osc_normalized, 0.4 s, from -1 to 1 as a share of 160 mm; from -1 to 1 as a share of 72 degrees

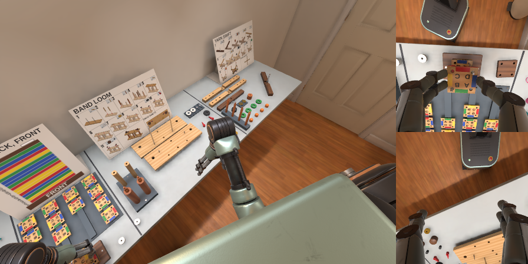R 393 -216 135, 0 0 -100, 0 100 0, 126, tips 0 -75 146, 12 74 147, -12 74 147. L 269 330 87, 0 0 -100, -38 93 0, 51, tips 0 34 145, 12 -33 146, -12 -33 146. Base. Camera 120 -27 787, 56 -23 -80, -38 -92 0

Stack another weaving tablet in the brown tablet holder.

[0.000, 0.000, 0.000, 0.000, 0.000, 0.000, -1.00, 0.000, 0.000, 0.000, 0.000, 0.000, 0.000, 0.000, 0.000, 0.000, -0.001, 0.001, -0.193, 0.005, -0.002, 0.000, 0.42, 0.000, 0.000, 0.000, 0.000, 0.000, 0.000, 0.000, 0.000, 0.000, 0.000, 0.000, 0.000]
